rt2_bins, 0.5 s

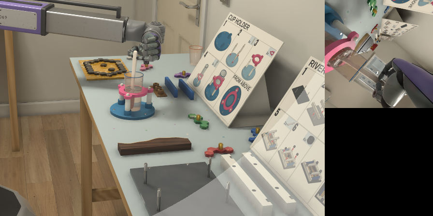R 717 -307 189, -69 -72 -2, 72 -69 0, 0, tips 17 37 104, 19 58 104, 7 33 70, -8 29 64, -17 31 56. Base. Camera 817 -1889 659, 0 93 -37, 100 2 4

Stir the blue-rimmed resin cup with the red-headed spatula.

0 113 146 128 128 128 128 255 128 128 128 128 128 128 128 128 128 128 128 128 128 128 128 128 128 128
